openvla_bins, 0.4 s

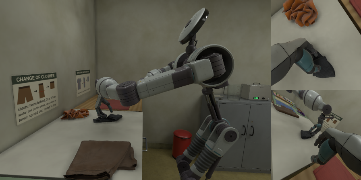R -54 109 1458, -27 96 -8, -70 -26 -67, 46, tips 22 25 153, 30 91 154, 6 91 154. L -227 191 1251, 61 78 15, 79 -61 -8, 40, tips 22 -28 153, 30 -88 154, 6 -89 154. Base. Camera 1291, 2 -99 -16

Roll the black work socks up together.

128 128 128 128 128 128 97 128 128 128 128 128 128 128 128 128 123 126 127 127 126 141 87 128 128 128 128 128 128 128 128 128 128 128 128
